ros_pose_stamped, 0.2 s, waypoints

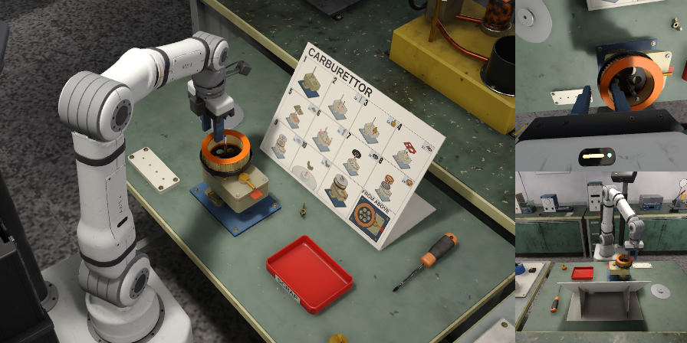R 414 183 168, -1 0 -100, 4 -100 0, 36. Base. Camera -184 -829 1292, 40 55 -73, 81 -58 0
pose: {position: {x: 0.4143, y: 0.1835, z: 0.1681}, orientation: {x: 1.000, y: 0.021, z: -0.005, w: 0.002}}
gripper: {position: 0.0361}
base: {forward: 0.0000, left: 0.0000, turn_left: 0.000}

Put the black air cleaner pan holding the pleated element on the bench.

pose: {position: {x: 0.4143, y: 0.1835, z: 0.1421}, orientation: {x: 1.000, y: 0.021, z: -0.005, w: 0.001}}
base: {forward: 0.0002, left: 0.0000, turn_left: 0.000}
